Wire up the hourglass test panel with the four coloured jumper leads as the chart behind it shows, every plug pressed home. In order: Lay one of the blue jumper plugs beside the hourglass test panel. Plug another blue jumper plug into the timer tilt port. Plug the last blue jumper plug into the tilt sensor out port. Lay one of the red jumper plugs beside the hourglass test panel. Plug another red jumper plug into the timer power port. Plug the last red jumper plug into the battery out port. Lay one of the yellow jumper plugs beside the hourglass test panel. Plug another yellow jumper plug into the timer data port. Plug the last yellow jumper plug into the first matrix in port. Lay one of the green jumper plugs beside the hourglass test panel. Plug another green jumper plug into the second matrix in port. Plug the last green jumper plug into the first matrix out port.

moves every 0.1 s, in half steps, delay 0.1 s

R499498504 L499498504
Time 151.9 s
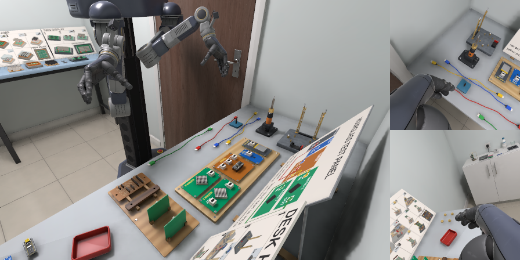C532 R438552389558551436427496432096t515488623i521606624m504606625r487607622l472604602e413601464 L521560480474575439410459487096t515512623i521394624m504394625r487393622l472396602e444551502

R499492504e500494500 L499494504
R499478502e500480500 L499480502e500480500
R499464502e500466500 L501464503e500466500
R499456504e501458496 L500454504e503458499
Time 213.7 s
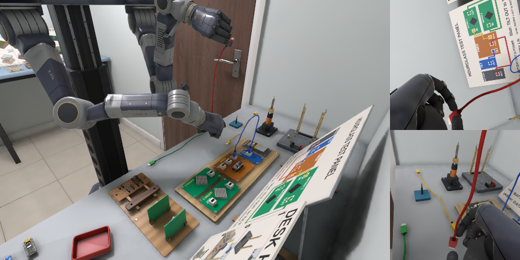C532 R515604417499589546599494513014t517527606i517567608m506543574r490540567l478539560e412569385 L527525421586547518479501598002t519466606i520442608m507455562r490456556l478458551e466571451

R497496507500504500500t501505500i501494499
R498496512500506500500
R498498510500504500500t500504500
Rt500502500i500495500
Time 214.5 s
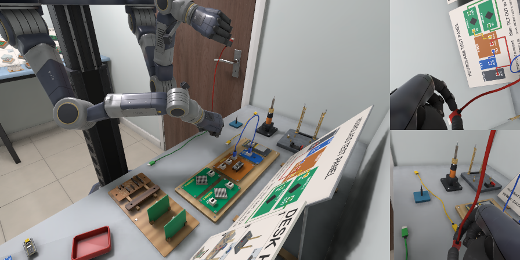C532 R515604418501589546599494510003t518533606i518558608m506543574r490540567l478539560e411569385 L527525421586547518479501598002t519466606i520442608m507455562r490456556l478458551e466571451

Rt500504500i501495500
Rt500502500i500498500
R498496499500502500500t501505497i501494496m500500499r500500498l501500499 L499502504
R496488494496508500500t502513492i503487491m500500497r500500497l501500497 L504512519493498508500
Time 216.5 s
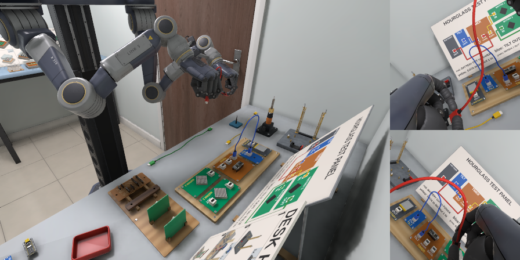C532 R510562400511599490587486453000t518536606i519554608m506545563r490542556l478541551e422555380 L531581445503595468423522559002t519466606i520442608m507455562r490456556l478458551e453585468

R499448502474500512500 L468570439469484535500t501490495i501510494
R500452504477500509500 L470562439473486532500t501488494i501511493
R502458505478500507500 L471556442476486529500t501490495i501510494
R500464504480498507500 L472550444478488524500t501488494i502511493
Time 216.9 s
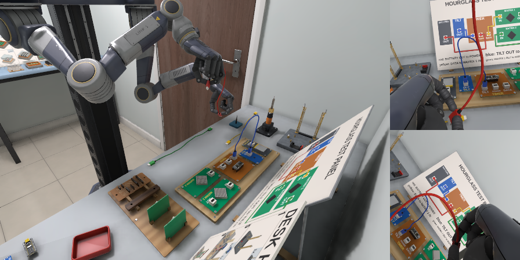C532 R510551400503596471588484456000t518536606i519554608m506545563r490543556l478542551e431543382 L524596431483583447412511545003t519466606i518442608m507455562r490456556l478458551e442589479

R500468504485498507500 L472544449481490521500t502486493i503513492
R500472504487500506500 L475538452482490519500t501484492i503514491
R499476502488500504500e512474507 L479534460485492518500t501485492
R499484502493500502500e506480500 L485520477491496512500t501484491
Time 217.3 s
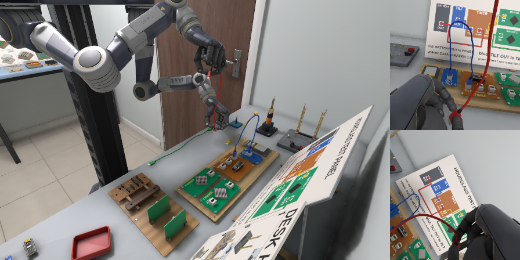C532 R511545401498591460590483459000t518536606i519554608m506545563r490543556l478542551e435536385 L519606419475571434407502537002t519466607i518442608m507455562r490456556l478458551e438590491

L493504491497498503500t502485491
Lt501490494i502510494r499500499l500500499
L497498501t501491495i502508495
hold
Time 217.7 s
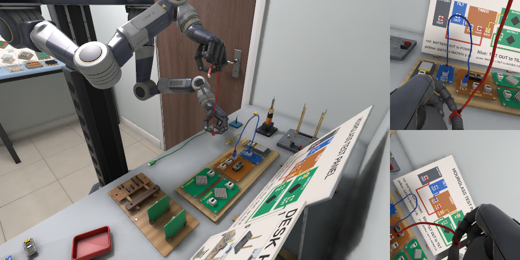C532 R511543400498591458590483459000t518536606i519554608m506545563r490543556l478542551e436534385 L518607417474568432407500536002t519466607i519442608m507455562r490457556l478458551e438591493

hold
hold
L496498500
hold
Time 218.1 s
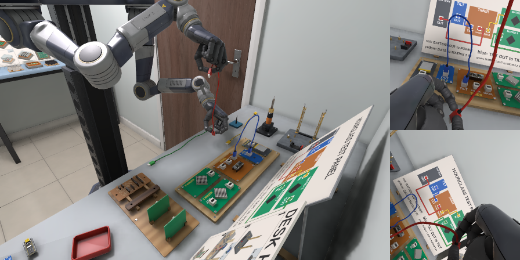C532 R511543401498591458590483459000t518536606i519554608m506545563r490543556l478542551e436534385 L518607417474568432407500536002t519466606i520442608m507455562r489457555l478458550e438591493

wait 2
Lt500496498i500505497
Lt500500501i500501500
Lt500502500i500498500
Lt500503501i500497500
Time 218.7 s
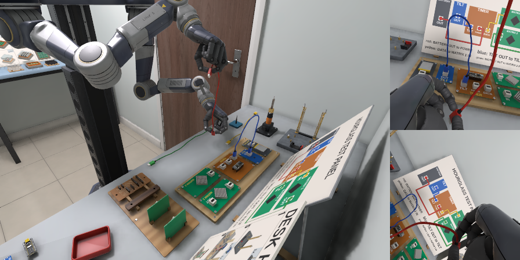C532 R511543400498591458590483459000t518536606i519554608m506545563r490543556l478542551e436534385 L518607417474568432407500536003t519466607i520442608m507455562r489457555l478458550e438591493

Lt500504500i500496500
Lt499507500i499491500m500501503r500501502l500501501
Lm500501506r500502506l500501503
Li498495500r500502504l501502506
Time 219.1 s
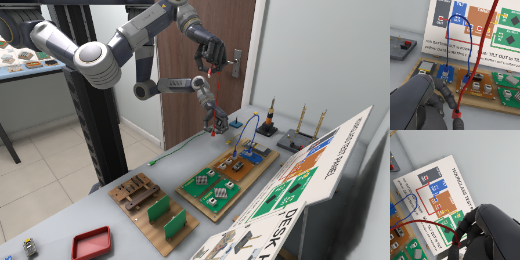C532 R511543400498591458590483459000t518536606i519554608m506545563r490543556l478542551e436534385 L518607417474568432407500536010t519471607i520437608m507455563r489457555l478458550e438591493

Lt499501500m500500506r500502506l501501505
Lm500500506r500501505l501501502
L500494504l500500502
L506490513m499501503
